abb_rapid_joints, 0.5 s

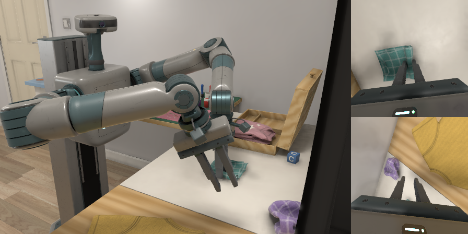R joints 108 46 -95 83 -75 75 -79, 741 -278 145, 30 30 -90, -84 -36 -40, 32. L joints 114 4 -119 83 -63 73 68, 624 -22 15, 0 9 -100, 0 -100 -9, 20. Torso joints 466. Base. Camera 980 -897 549, -49 80 -33, 85 52 -1
T_ROB_R: MoveAbsJ [108.1,46.3,-94.6,82.6,-75.1,74.8,-78.5], vmax, fine, tool0;
T_ROB_R: g_MoveTo 31.9;
T_ROB_L: MoveAbsJ [114.0,4.0,-118.6,82.8,-63.3,73.3,68.1], vmax, fine, tool0;
T_ROB_L: g_MoveTo 20.3;
Set_torso [465.8];
Set_base [0.0,0.0,0.0];

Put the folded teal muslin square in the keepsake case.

T_ROB_R: MoveAbsJ [108.1,46.3,-94.6,82.6,-75.0,74.8,-78.6], vmax, fine, tool0;
T_ROB_L: MoveAbsJ [114.0,4.7,-118.8,83.5,-63.5,73.3,68.0], vmax, fine, tool0;
T_ROB_L: g_MoveTo 6.5;
